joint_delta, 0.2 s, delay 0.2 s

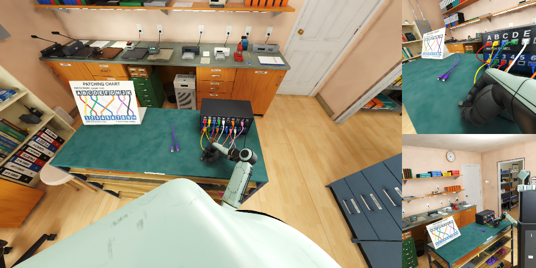R joints -32 5 105 56 -97 -12, 293 384 877, -68 20 -71, 29 96 0, 8, tips 21 37 148, 21 76 150, 8 52 89, -13 48 80. Torso joints 633. Base. Head 59 52. Camera 69 64 1606, 32 53 -79, 86 -51 0

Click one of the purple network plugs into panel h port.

R504494511502493503501t498500501i500500500m499500501r500500500 B500500500 E500500
